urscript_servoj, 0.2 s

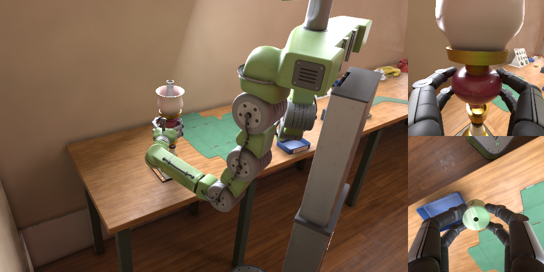R joints 68 -26 59 73 129 136 20, 214 -525 120, 1 0 -100, 76 65 1, 30, tips 19 -23 145, 18 23 146, -18 23 145, -18 -23 146. L joints -5 3 6 88 105 -70 28, 569 -61 262, 44 -90 0, -90 -44 1, 71, tips 19 45 147, 18 -43 146, -18 -41 147, -18 43 147. Torso joints 782. Base. Camera -195 954 972, 43 -74 -52, -85 -53 5
servoj([1.1922, -0.4484, 1.0358, 1.2815, 2.2581, 2.3761, 0.3569]) # right
rq_move(194) # right
set_thumb([0.019, -0.023, 0.145]) # right
set_index([0.018, 0.023, 0.146]) # right
set_middle([-0.018, 0.023, 0.145]) # right
set_ring([-0.018, -0.023, 0.146]) # right
servoj([-0.0873, 0.0532, 0.1086, 1.5319, 1.8363, -1.2133, 0.4808]) # left
rq_move(111) # left
set_thumb([0.019, 0.045, 0.147]) # left
set_index([0.018, -0.043, 0.146]) # left
set_middle([-0.018, -0.041, 0.147]) # left
set_ring([-0.018, 0.043, 0.147]) # left
set_torso([0.782])
set_base([0.000, 0.000, 0.0000])

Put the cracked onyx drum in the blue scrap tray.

servoj([1.3158, -0.3068, 1.0213, 1.1186, 2.2877, 2.3142, 0.2634]) # right
rq_move(224) # right
set_thumb([0.019, -0.003, 0.137]) # right
set_index([0.018, -0.008, 0.132]) # right
set_middle([-0.018, -0.008, 0.132]) # right
set_ring([-0.018, 0.008, 0.132]) # right
servoj([-0.1093, 0.0727, 0.1010, 1.5065, 1.8461, -1.2172, 0.4667]) # left
rq_move(140) # left
set_thumb([0.018, 0.023, 0.144]) # left
set_index([0.027, -0.008, 0.138]) # left
set_middle([-0.007, -0.008, 0.139]) # left
set_ring([-0.006, 0.007, 0.138]) # left
set_torso([0.780])
